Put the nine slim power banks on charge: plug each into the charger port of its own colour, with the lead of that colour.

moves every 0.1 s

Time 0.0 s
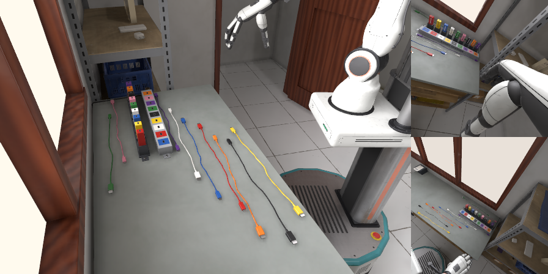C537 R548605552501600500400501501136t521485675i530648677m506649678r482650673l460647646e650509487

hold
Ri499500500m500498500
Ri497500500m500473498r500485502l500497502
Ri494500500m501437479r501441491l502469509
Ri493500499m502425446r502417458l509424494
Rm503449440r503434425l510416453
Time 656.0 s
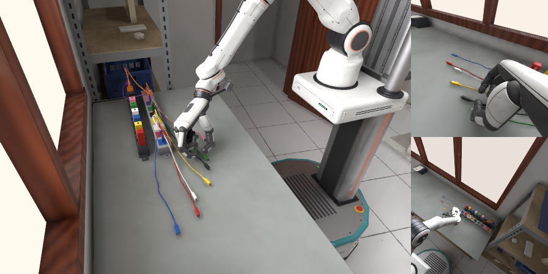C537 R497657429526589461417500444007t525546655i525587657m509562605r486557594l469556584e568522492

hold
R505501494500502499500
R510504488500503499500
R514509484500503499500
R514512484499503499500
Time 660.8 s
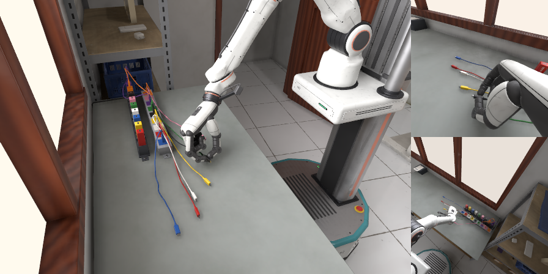C537 R503656421524588459413501450000t524552655i526578657m509562595r486559585l469558576e573518488

R499493504502501503500t501506497i501494497m500500499r500501499l501500500
R496486507504502506500t501508496i501492496m500501497r500501497l500501498
R493475512507504510500t501509496i502491495m500501496l500501497
R490468517508505513500t501508497i502492496m500501496r500501497l500501497
R490466518508504513500t501510496i502490495r499501497
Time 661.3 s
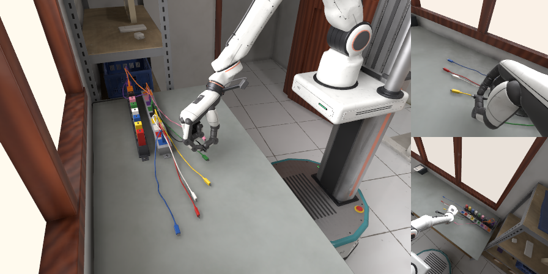C537 R499646426509594466411492455000t525553654i527577656m510563591r486560582l469559574e582510490

R490469517507503512500t502512495i502489494
R490472515505502512500t502514493i502487492l500500499
R491475514504502512500t502515492i502485491m500500499r500501499
R492477513505502511500t502517491i503483490
R492479513505502510500t503517491
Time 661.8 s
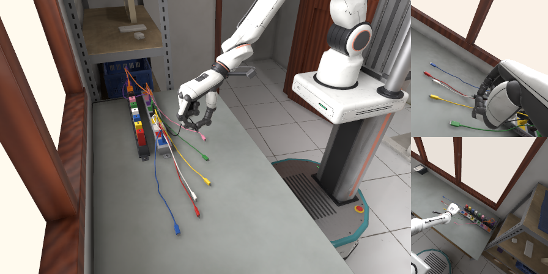C537 R492633434488596475412478457000t524554654i526577657m510564589r485561580l468559572e593502494

R490482513505502510500
R489485514506503509500
R489487515507503508500
R488488515507503507500
R486491516507504506500
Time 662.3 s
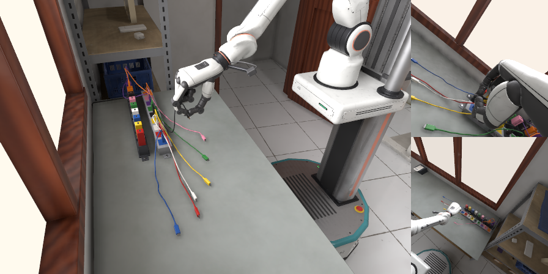C537 R486624442471595486415468458000t525554654i527577657m510564589r486561580l468559572e598500495

R485493516508504506500
R484494517509504505500
R483495518509504504500
R483497519509504504500
R482497519510504503500
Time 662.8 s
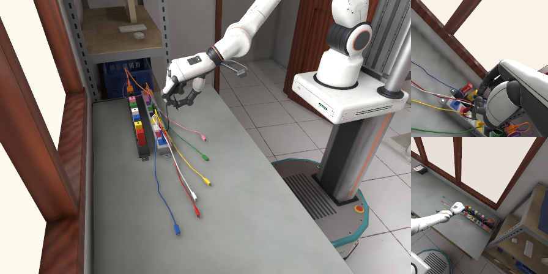C537 R475621453462593504415467460000t525554654i527577657m510564589r486561580l468559572e596501495

R482497520510504502500
R481496520509504502500
R480497521509504501500
R479496521510503501500
R478496522510503501500
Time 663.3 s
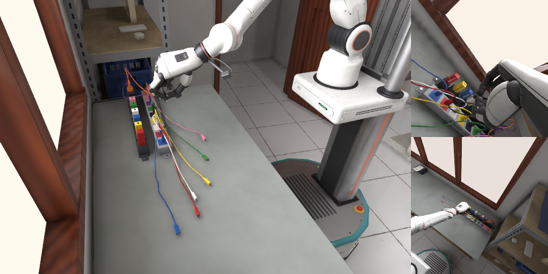C537 R464620464462590522412473460000t525554654i527577657m510564589r486561580l468559572e591503494

R477495524510504500500
R474495527511504500500
R471496529512503501500
R468495532513504501500
R465494535514505501500
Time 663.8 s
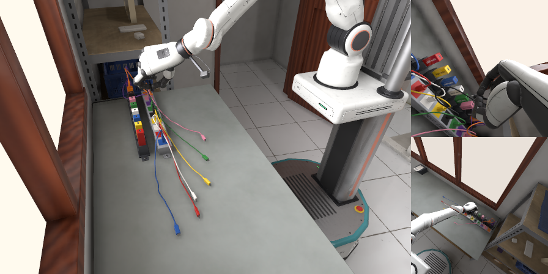C537 R451618478464584541410480461000t525554654i527577657m510564589r486561580l468559572e582509494

R464494535515505502500
R464497535515505503500
R465502536515505503500
R468510535515505503500
R473521530513504503500
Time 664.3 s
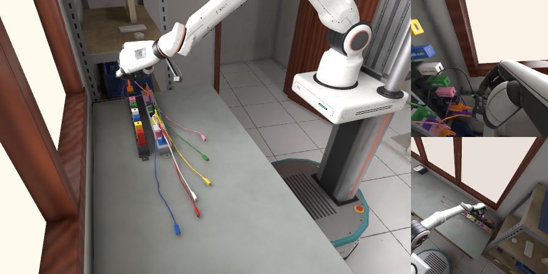C537 R430618501469568567406489467000t525554654i527577657m510564589r486561580l468559572e568522493

R479528525511503503500
R486531520509502503500
R491527514507501503500
R496517507
R499508502
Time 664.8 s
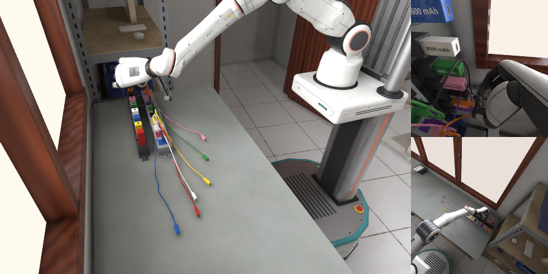C537 R422632511470557577405491470000t525554654i527577657m510564589r486561580l468559572e557537493

R501501501501500502500t503517491
Rt503513494i502487493m500501499r500501499l501501499
Rt502508496i501492495m500501498r500501498l500501499
Rt502507497i500493496m500501499r500501499
hold
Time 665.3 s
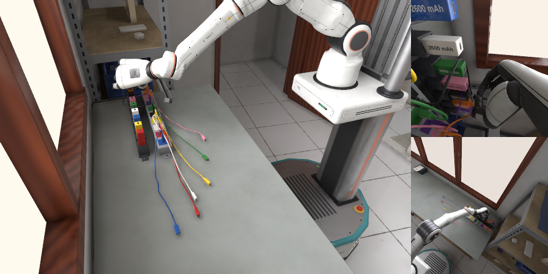C537 R422633511469556577405490470000t525553654i527577657m510565588r486562578l468560571e557537492

Rm500500501l501500501
hold
hold
R501501500500499500500
R501502500500497499500
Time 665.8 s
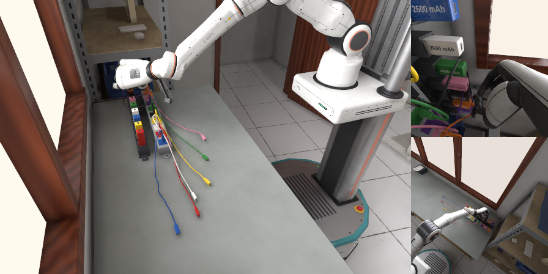C537 R422633511469556577406490469000t526553654i526577657m510565588r486562579l468560572e557537492

R501503501
R501502502500498500500
R502502501
R501500501
R501500501
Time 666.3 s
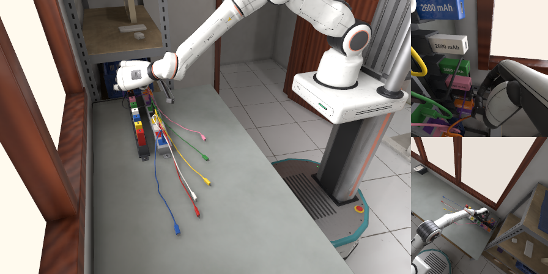C537 R422634511467556576406491466000t526553654i526577657m510565588r486562579l468560572e557537493

hold
R501501501500500501500
R501502501501500502500
R502503501503500503500t501509496i502492496r500499500
R502504500505501504500t501511495i502490494
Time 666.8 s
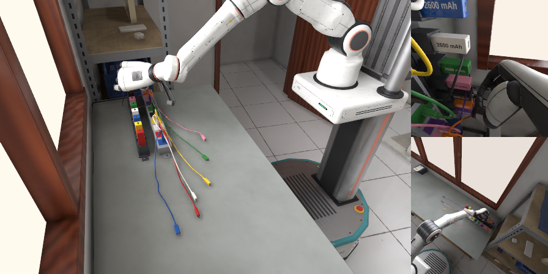C537 R422635511465553577407488466000t525554654i527577657m510565588r486561579l468560572e557538493

R502504499506501504500t502513494i502488493
R503505499505500503500t502514493i502486492
R503504500503500502500t503516492i503484491
R502504501502500501500t504517491i504483490
hold
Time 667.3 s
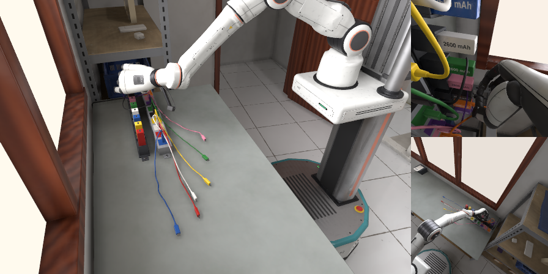C537 R423635511463546581407486466000t524554654i526578657m510565588r486561579l468560572e556540491

Rt504517491i502482489
Rt504518491i504482489
hold
hold
hold
R502504500501500500500
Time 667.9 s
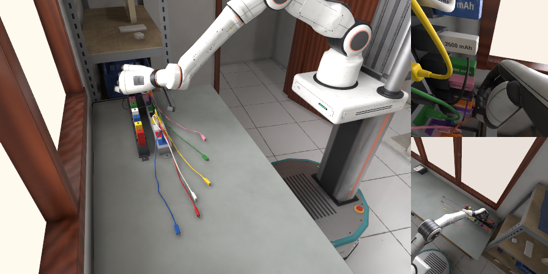C537 R423635511463546581407486465000t524554654i526578657m510565588r486561579l468560572e556540491

R502506500503500500500t505523488i505477486
R502507500503500500500t505524487i505476485
R502507500503500500500
R502507501i505476484
R502507501
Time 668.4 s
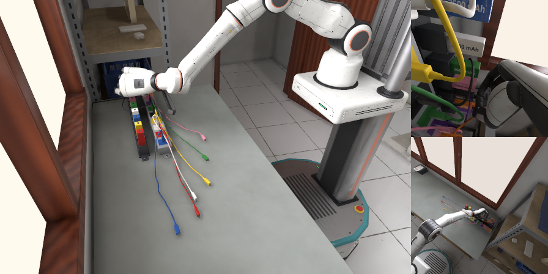C537 R423636511463542583407487465000t523555654i526578657m510565588r486561579l468560572e555542490

hold
hold
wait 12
Rt507523487i505475483
hold
Rt506518491i504481488
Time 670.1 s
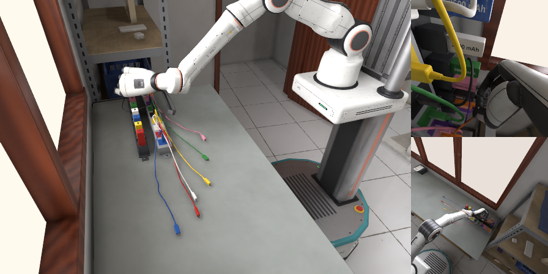C537 R423636511463542583407487465000t523555654i526578657m510565588r486561579l468560572e555543490

R502504501t502506497i501493496
R501502500500500500500t500499500i501500500
R501500500i500501500
R501499500t500498500i500502500
R501498499t501498500i500502500
